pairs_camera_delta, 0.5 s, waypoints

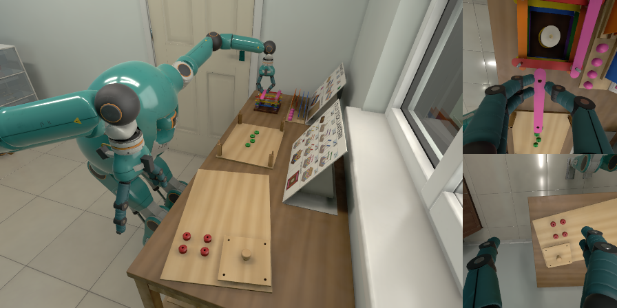R -201 107 564, -3 82 57, 31 -54 78, 126, tips 0 -75 146, 12 74 147, -12 74 147. L 197 -373 1465, -2 83 56, 96 17 -22, 13, tips 0 15 145, 12 -15 147, -12 -15 147. Base. Camera 666, 3 -82 -57

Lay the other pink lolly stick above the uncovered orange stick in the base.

R: position x=+0 y=+0 z=+0 rotation rx=-0.1 ry=+0.0 rz=+0.0 | L: position x=+13 y=-58 z=+87 rotation rx=+0.6 ry=+2.1 rz=+1.2 grip=-13 thumb thumb_x=+0 thumb_y=-8 thumb_z=-4 index index_x=+0 index_y=+7 index_z=-3 middle middle_x=+0 middle_y=+8 middle_z=-3 | base forward=+0 left=+0 turn_left=+0.0
